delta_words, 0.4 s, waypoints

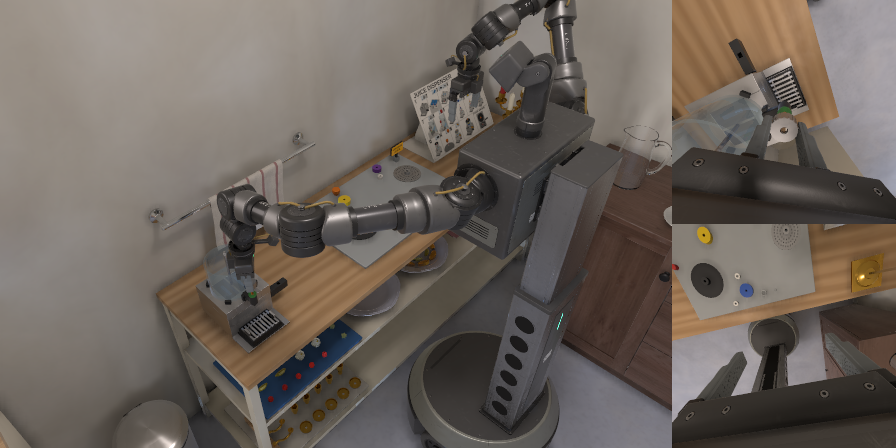R 374 917 1565, 0 100 0, 72 0 70, 110. L -285 1144 1052, 0 100 0, 13 0 -99, 33. Base. Camera 2094, -2 66 75, 100 4 0

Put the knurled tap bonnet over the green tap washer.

R right 0 L right 1 down 16 near 1 tipaway 0 close 5 B500500500
